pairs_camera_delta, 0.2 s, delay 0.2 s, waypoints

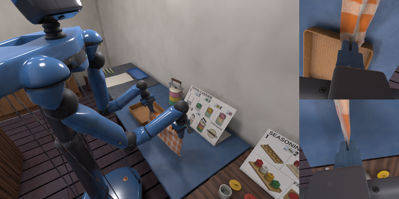R 188 220 927, 10 80 59, 83 -40 39, 3. L 15 75 1157, 30 75 58, -79 54 -29, 2. Base. Camera 1749, -6 -82 -57

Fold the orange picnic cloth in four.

R: position x=+79 y=-26 z=-6 rotation rx=+1.6 ry=+1.9 rz=-2.0 grip=-3 | L: position x=+89 y=-32 z=+2 rotation rx=+0.4 ry=+0.4 rz=-0.4 grip=-2 | base forward=+0 left=+0 turn_left=-0.1
